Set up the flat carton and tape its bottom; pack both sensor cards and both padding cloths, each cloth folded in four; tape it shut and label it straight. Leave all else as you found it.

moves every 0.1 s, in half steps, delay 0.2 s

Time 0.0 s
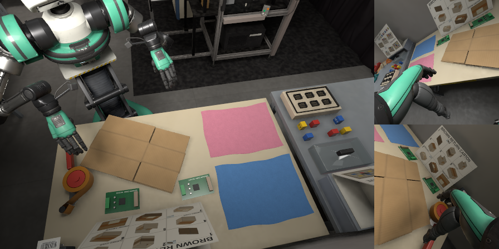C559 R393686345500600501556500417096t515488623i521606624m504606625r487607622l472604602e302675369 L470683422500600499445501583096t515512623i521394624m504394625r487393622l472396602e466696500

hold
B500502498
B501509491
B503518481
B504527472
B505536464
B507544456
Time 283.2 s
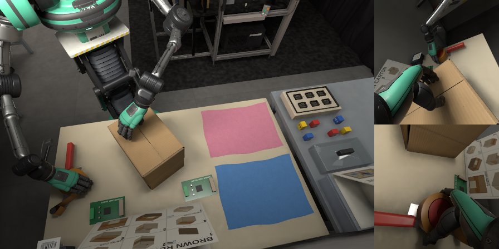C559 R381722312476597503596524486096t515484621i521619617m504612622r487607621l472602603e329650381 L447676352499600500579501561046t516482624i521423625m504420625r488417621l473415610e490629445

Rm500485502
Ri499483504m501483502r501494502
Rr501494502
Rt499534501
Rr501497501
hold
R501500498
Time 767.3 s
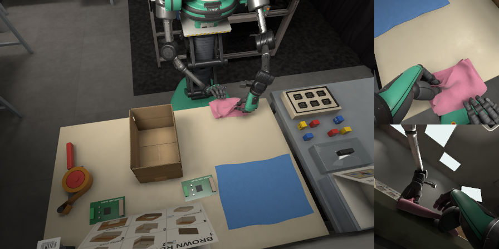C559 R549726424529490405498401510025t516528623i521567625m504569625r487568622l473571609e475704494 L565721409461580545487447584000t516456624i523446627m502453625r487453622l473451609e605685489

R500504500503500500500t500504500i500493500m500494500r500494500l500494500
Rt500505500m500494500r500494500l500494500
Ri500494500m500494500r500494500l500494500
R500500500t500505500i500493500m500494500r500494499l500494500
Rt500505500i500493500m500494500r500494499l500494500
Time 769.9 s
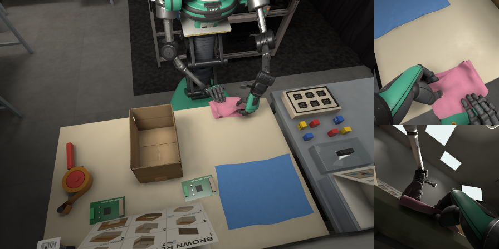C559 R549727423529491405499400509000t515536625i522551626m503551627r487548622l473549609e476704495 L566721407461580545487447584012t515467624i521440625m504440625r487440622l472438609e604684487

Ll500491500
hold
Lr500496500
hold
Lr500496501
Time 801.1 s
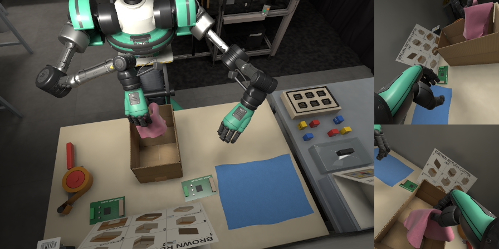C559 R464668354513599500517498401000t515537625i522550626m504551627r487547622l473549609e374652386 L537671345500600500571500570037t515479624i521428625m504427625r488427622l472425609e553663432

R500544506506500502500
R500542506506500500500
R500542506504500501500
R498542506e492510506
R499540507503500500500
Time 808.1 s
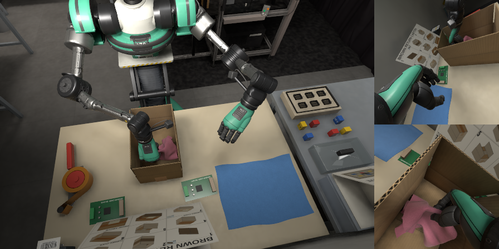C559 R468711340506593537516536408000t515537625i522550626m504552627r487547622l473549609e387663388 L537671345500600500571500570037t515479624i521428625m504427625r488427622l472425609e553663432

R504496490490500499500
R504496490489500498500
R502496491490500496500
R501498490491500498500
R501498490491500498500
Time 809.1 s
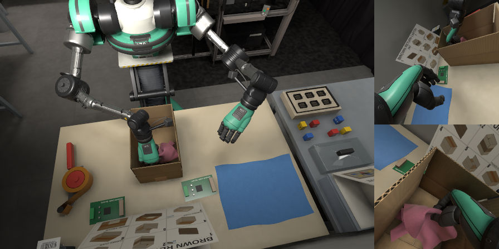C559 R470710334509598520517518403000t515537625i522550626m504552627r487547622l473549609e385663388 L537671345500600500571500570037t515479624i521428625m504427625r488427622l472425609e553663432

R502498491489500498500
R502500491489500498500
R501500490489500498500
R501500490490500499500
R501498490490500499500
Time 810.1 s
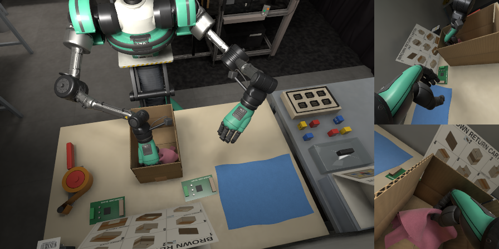C559 R470710328512599502517500401000t515537625i522550626m504552627r487547622l473549609e383665389 L537671345500600500571500570037t515479624i521428625m504427625r488427622l472425609e553663432

R501500496494500498500
hold
hold
hold
R498488506499500502500
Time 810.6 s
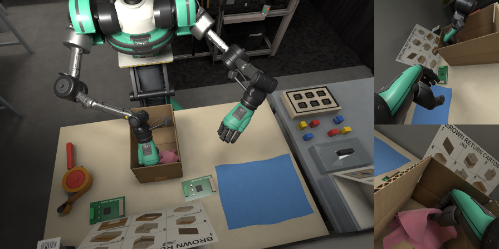C559 R471709326514599495517493402000t515537625i522550626m504552627r487547622l473549609e382665390 L537671345500600500571500570037t515479624i521428625m504427625r488427622l472425609e553663432

R496476510497500500500
R494462513496500499500e485486495
R491456516496500499500e481482494
R493452518494500500500
R494452519494500500500
R496450517496500499500
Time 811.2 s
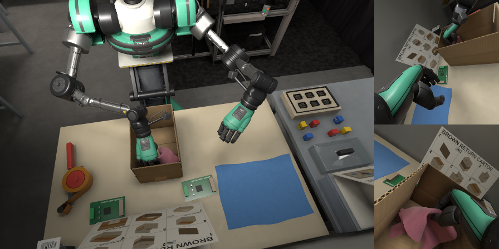C559 R470703328514599493517490402000t515537625i522550626m504552627r487547622l473549609e379663389 L537671345500600500571500570037t515479624i521428625m504427625r488427622l472425609e553663432

R496450517496500499500
R494450519490500499500
R494450519483500498500
R494450519481500497500
R496450520481500497500e483486498
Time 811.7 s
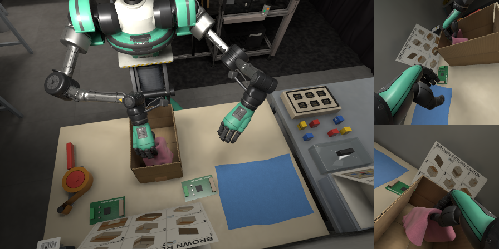C559 R468690333514598487517484403000t515537625i522550626m504552627r487547622l473549609e376660388 L537671345500600500571500570037t515479624i521428625m504427625r488427622l472425609e553663432

R496450520481500497500e484484500
R497448519481500497500e487486499
R496450517481500497500
R496454517480500496500
R497454516480500496500
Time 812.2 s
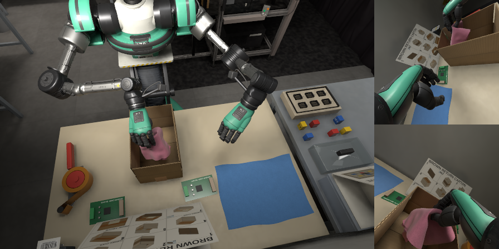C559 R467677337517594470516467407000t515537625i522550626m504552627r487547622l473549609e371657389 L537670345500600500571500570037t515479624i521428625m504427625r488427622l472425609e553663432

R497456513480500496500
R498458511479500497500
R498460511476500497500
R499462510474500496500
R499462510473500495500e492492501
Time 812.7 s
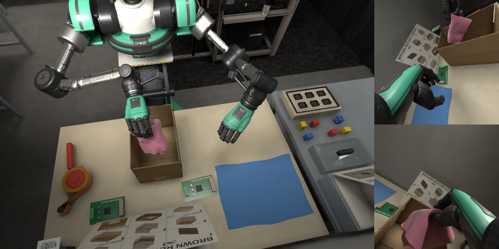C559 R466665340520586453514450414000t515537625i522550626m504552627r487547622l473549609e369656389 L537671345500600500571500570037t515479624i521428625m504427625r488427622l472425609e553663432

R499462510473500495500e492492501
R499464510473500495500e492494501
R498470509473500495500
R499474507474500496500
R500478506474500496500
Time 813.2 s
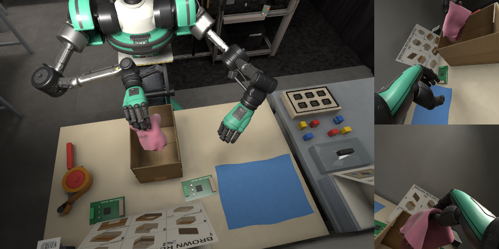C559 R466654342523572434512431429000t515537625i522550626m504552628r487547622l473549609e367654389 L537671345500600500571500570037t515479624i521428625m504427625r488427622l472425609e553663432

R499482504473500495500
R500486503473498495500
R500490503474498496500
R499494502477500496500
R499496502479500497500
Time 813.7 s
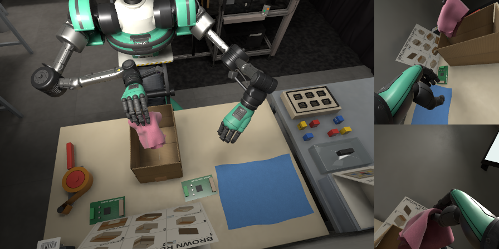C559 R466648342526553419509415447000t515537625i522550626m504552628r487547622l473549609e366656390 L537671345500600500571500570037t515479624i521428625m504427625r488427622l472425609e553663432

R500498500483500498500e497500500
R500500500489500498500
R500498500494500498500
hold
hold
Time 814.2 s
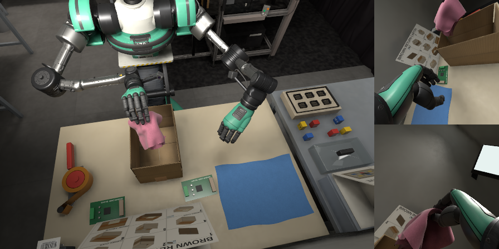C559 R466647342527538412507408462000t515537625i522551626m504552628r487547622l473549609e365657391 L537671345500600500571500570037t515479624i521428625m504427625r488427622l472425609e553663432

hold
B499503500
B497507500
B494513500
B491519500
B489525500
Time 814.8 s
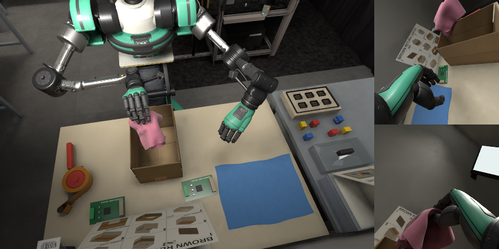C559 R467647343527538412507407463000t515537625i522551626m504552628r487547622l473549609e366657391 L538671346501600500571500570037t515479624i521428625m504427625r488427622l472425609e554663432

B487529500
B485533500
B483537500
B481541500
B480545500
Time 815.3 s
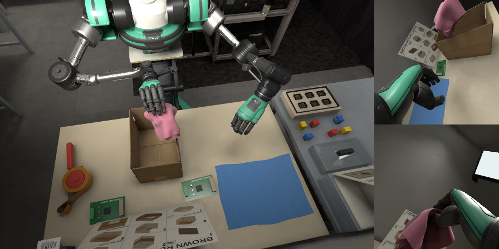C559 R481647352527538412507407463000t515537625i522551626m504552628r487547622l473549609e378657399 L552671355501600500571500570037t515479624i521428625m504427625r488427622l472425609e566663441

B479547500
B478549500
B477550500
B477551500
B477551500
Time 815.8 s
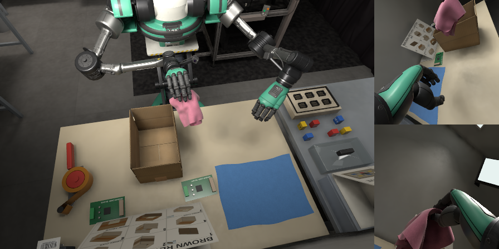C559 R503647367527538411507407463000t515537625i522551626m504552628r487547622l473549609e399657414 L574671369500600500571500570037t515479624i521428625m504427625r488427622l472425609e587663455

B477550500
B478549500
B479547500
R497500500 B480545500
B481541501
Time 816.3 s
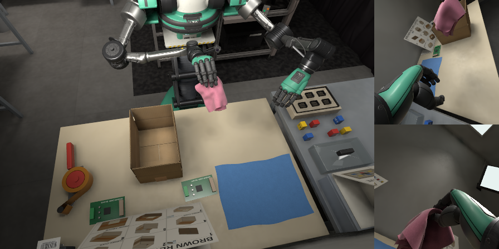C559 R527647383527537411507407463000t515537625i522551626m504552628r487547622l473549609e423657430 L597671386500600500571500570037t515479624i521428625m504427625r488427622l472425609e611663471

B483537500
B485533500
B487529500
B489524500
B491519500
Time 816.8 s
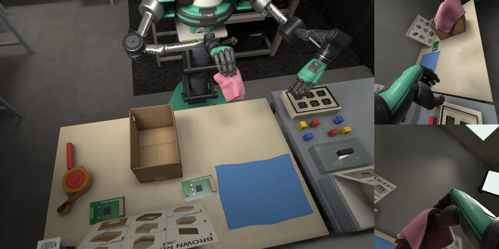C559 R545647396527537411507407463000t515537625i522551626m504552628r487547622l473549609e442657443 L616671398500600500571500570037t515479624i521428625m504427625r488427622l472425609e630663484

B494513500
B497507500
hold
hold
hold
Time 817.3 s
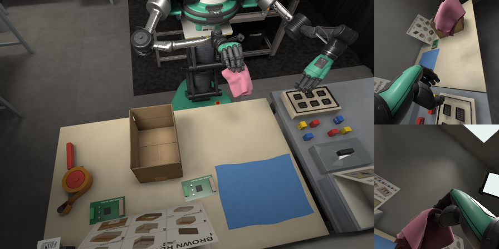C559 R552647400527537411507407463000t515537625i522551626m504552628r487547622l473549609e450657448 L622671403500600500571500570037t515479624i521428625m504427625r488427622l472425609e638663489

hold
hold
hold
hold
hold
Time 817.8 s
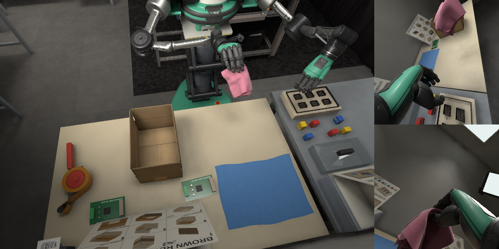C559 R551647400527538411507407463000t515537625i522551626m504552628r487547622l473549609e450657448 L622671402500600500571500570037t515479624i521428625m504427625r488427622l472425609e638663489

hold
hold
Re500508503
Re502536513
Re506562524
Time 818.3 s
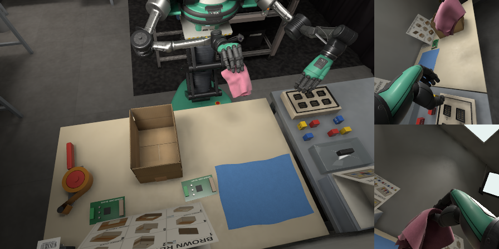C559 R551647400527538411507407463000t515537625i522551626m504552628r487547622l473549609e450657448 L622671402500600500571500570037t515479624i521428625m504427625r488427622l472425609e638663489

Ri496475487e511572530
R500500500e514572533
Re518572537
Re521572542
R500500503e526568546
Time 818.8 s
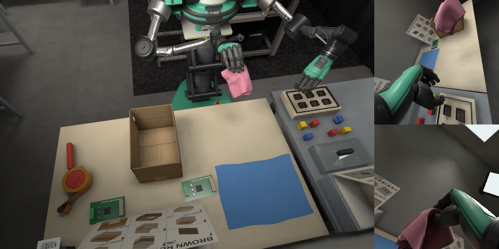C559 R551647400527538412507408463000t515537625i522550626m504552628r487547622l473549609e452671454 L622671402500600500571500570037t515479624i521428625m504427625r488427622l472425609e638663489

Re530566550
Re535564554
R500500500e542562558
R500502500e545558561
Re551552563
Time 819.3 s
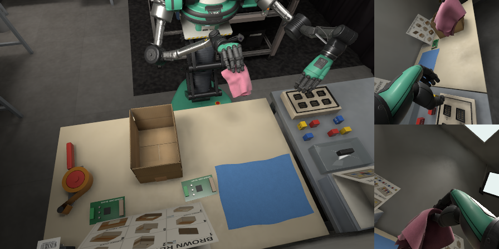C559 R551647400528538412507407463000t515537625i522550626m504552628r487547622l473549609e460688466 L622671402500600500571500570037t515479624i521428625m504427625r488427622l472425609e638663489

R499502502502498501500e539538553
R493504502505492504500e507514525
R487506502508486507500
R483510501512482508500
R480512501515480507500
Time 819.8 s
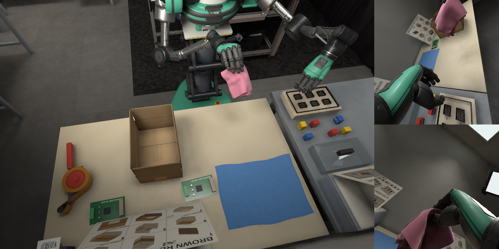C559 R550648400530540413510409461000t515537625i522550626m504552628r487547622l473549609e469699478 L622671402500600500571500570037t515479624i521428625m504427625r488427622l472425609e638663489

R480514501516478509500
R482514503516476512500
R482514503516476512500
R480516501518478510500
R480516501518478510500
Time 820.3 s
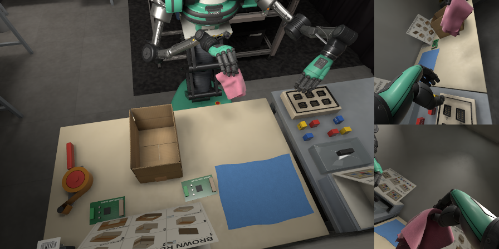C559 R546652401541554427526416452000t515537625i522550626m504552628r487547622l473549609e454694474 L622671402500600500571500570037t515479624i521428625m504427625r488427622l472425609e638663489

R480516501518476510500
R482516500516476512500
R482516500516476512500
R482516500518476510500
R482518500516478509500
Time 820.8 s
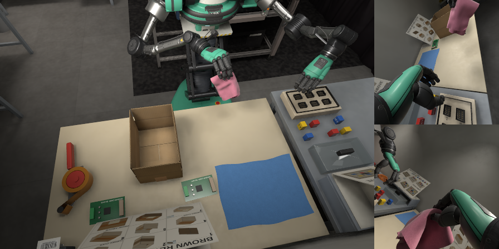C559 R542657402548568445544427448000t516537625i522550626m504552628r487547622l473549609e438682471 L622671402500600500571500570037t515479624i521428625m504427625r488427622l472425609e638663489

R483518498516478509500
R483518498518476510500
R483518498518476510500
R483520498516478512500
R483520498515478513500
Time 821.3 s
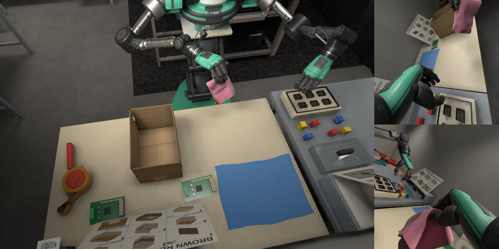C559 R537663402551579467561439449000t516537625i522550626m504552628r487547622l473549609e428668469 L622671402500600500571500570037t515479624i521428625m504427625r488427622l472425609e638663489

R484520500512476513500
R484520500509476514500
R484520500507476517500
R486520501506476518500
R487520499506476518500
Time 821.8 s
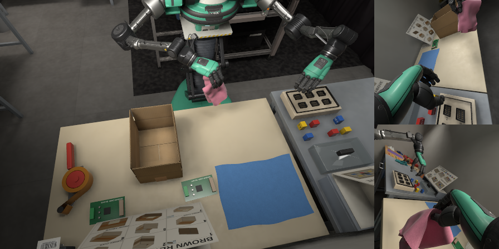C559 R533668403546588485577453457000t516537625i522550626m504552627r487547622l473549609e426661466 L622671402500600500571500570037t515479624i521428625m504427625r488427622l472425609e638663489

R486522498507476519500
R486522498506476518500
R484524500506476518500
R486524501506476518500
R484524500506478518500
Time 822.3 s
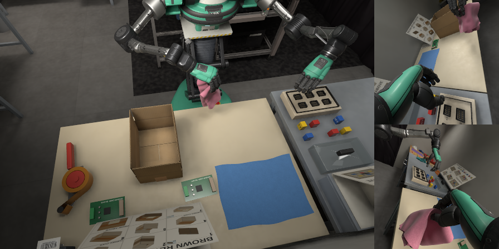C559 R529675403533594499591468473000t516537625i522551626m504552627r487547622l473549609e430661462 L622671402500600500571500570037t515479624i521428625m504427625r488427622l472425609e638663489

R486524498506478518500
R489526498506476518500
R489526498504476520500
R489528498504476520500
R489528498504478520500
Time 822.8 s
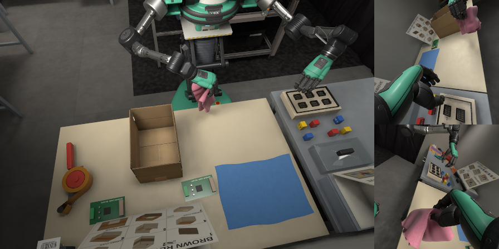C559 R525682403517598509598484493000t516537625i522551626m504552627r487547622l473549609e436660457 L622671402501600500571500570037t515479624i521428625m504427625r488427622l472425609e638663489

R491530498503480521500
R493530499499482523500e524486481
R493528499497484521500
R493524499497488516500
R497518500498490511500
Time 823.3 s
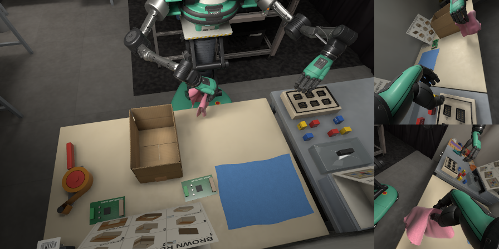C559 R521690403496599512599503511000t516537625i522550626m504552627r487547622l473549609e443658451 L622671402500600500571500570037t515479624i521428625m504427625r488427622l472425609e638663489

R498510499498494509500
R500504500
hold
hold
hold
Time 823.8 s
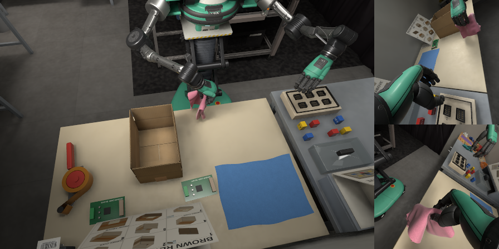C559 R520693403488599510598511517000t516537625i522550626m504552627r487547622l473549609e446657450 L622671402500600500571500570037t515479624i521428625m504427625r488427622l472425609e638663489

hold
hold
R500498500502500501500
hold
hold
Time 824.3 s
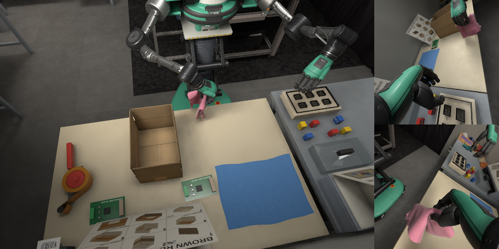C559 R520693403488599510598511516000t516537625i522550626m504552627r487547622l473549609e446657450 L622671402500600500571500570037t515479624i521428625m504427625r488427622l472425609e638663489

hold
hold
hold
hold
R500506506
R501512511500498503500
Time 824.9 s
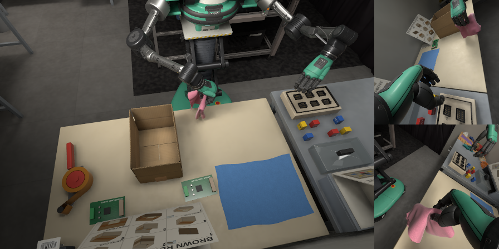C559 R520693403487599510598511517000t516537625i522550626m504552627r487547622l473549609e446657449 L622671402500600500571500570037t515479624i521428625m504427625r488427622l472425609e638663489

R502516515499498507500
R504518517498500509500
R508520515498500509500
R511518512499500507500
R516514509500500506500
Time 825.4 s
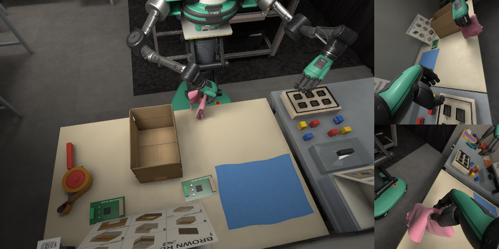C559 R521696405483598510597515517000t516537625i522550626m504552627r487547622l473549609e446658450 L622671402500600500571500570037t515479624i521428625m504427625r488427622l472425609e638663489

R519512509500500506500
R522512508499500507500
R525510508498500506500
R527510508498500506500
R530510508499500504500
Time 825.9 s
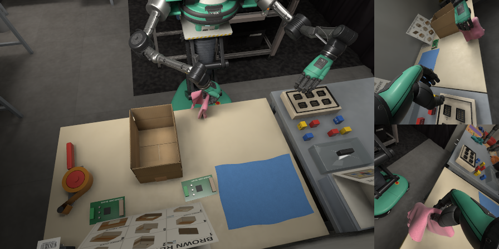C559 R524700408477597509596521517000t516537625i522550626m504552627r487547622l473549609e449659449 L622671402500600500571500570037t515479624i521428625m504427625r488427622l472425609e638663489

R530510508500500506500
R529510506499500507500
R527510505498500506500
R527512505498500506500
R524512505498500509500
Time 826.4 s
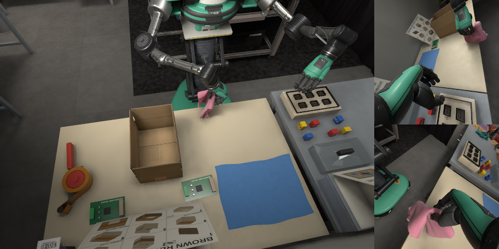C559 R532703409472596509595526517000t516537625i522550626m504552627r487547622l473549609e456660447 L622671402500600500571500570037t515479624i521428625m504427625r488427622l472425609e638663489

R524514505498500509500
R524514505498500509500
R524516505498500509500
R524514505498500509500
R523516504498500509500
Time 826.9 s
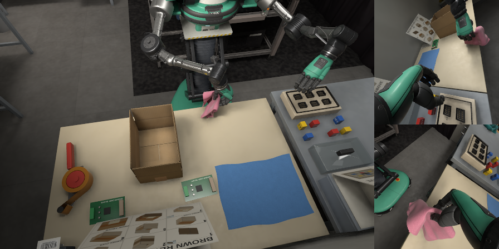C559 R538707411465594507593533516000t516537625i522550626m504551627r487547622l473549609e463660445 L622671402500600500571500570037t515479624i521428625m504427625r488427622l472425609e638663489

R524514505498500509500e531492495
R524516505498500509500
R523516504498500509500
R522518506498500509500
R524516505498500509500
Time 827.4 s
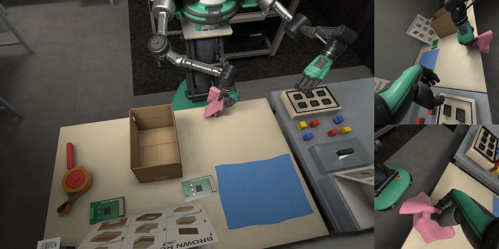C559 R544711412458591506590541516000t516537625i522550626m504551627r487547622l473549609e471659444 L622670402500600500571500570037t515479624i521428625m504427625r488427622l472425609e638663489

R524516505498500511500
R523516504498500511500
R523516504498500511500
R523518504496500510500
R523516507496500510500
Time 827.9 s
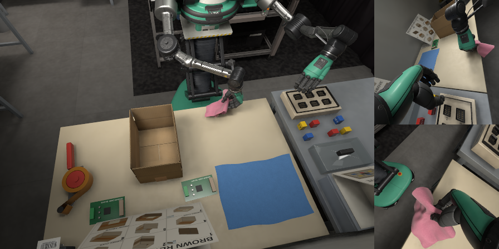C559 R550715413450586505586549515000t516537625i522550626m504551627r487547622l473549609e481659444 L622671402500600500571500570037t515479624i521428625m504427625r488427622l472425609e638663489

R522514506498500509500
R517514504498498509500
R513510503499498507500
R509506502499500504500
R504504501
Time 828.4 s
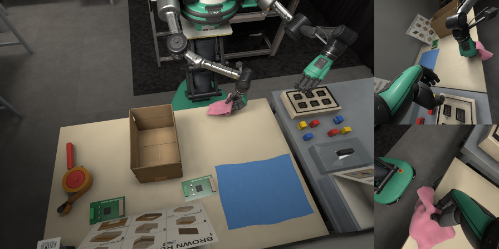C559 R555719414442582503581557514000t516537625i522550626m504551627r487547622l473549609e491659445 L622671402500600500571500570037t515479624i521428625m504427625r488427622l472425609e638663489

hold
hold
hold
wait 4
R501500496501498498500
R501500493501496498500
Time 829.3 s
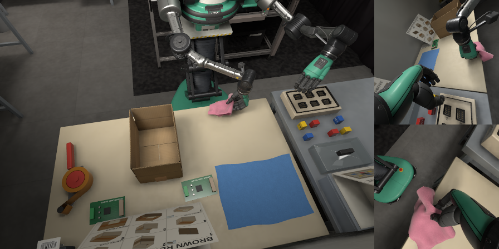C559 R556720414441580502580558514000t516537625i522550626m504551627r487547622l473549609e493659446 L622671402500600500571500570037t515479624i521428625m504427625r488427622l472425609e638663489

R501500490500494497500
R501500490501492496500
R501502487501492496500
R502502489501494496500
R502500489501494496500
